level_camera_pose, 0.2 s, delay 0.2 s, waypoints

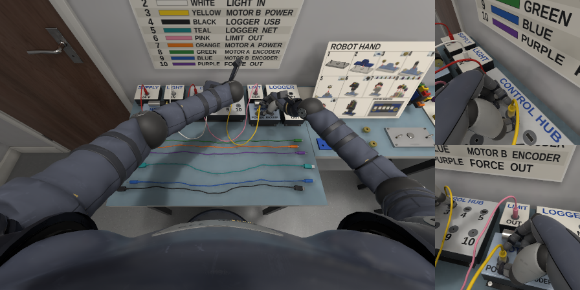R 179 600 470, -57 82 5, 9 0 100, 9, tips 14 29 124, 15 64 125, 7 43 66, -10 41 59, -22 40 53. L -3 602 581, 20 82 54, 94 0 -34, 11, tips 15 -29 124, 15 -65 125, 6 -44 74, -10 -41 66, -22 -39 59. Base. Head 0 63. Camera 667, 0 89 45, 100 0 0
R545650368443582505509500600009t500500500i500500500m500500500r500500500l500500500 L499650395520582554594500466011t500500500i500500500m500500500r500500500l500500500 B500500500 E500500

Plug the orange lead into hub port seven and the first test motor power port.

R546648367443582505508500600009t501500500m500500506r500499507l500498506 L499647394520582554594500466010l501500500 B500500499
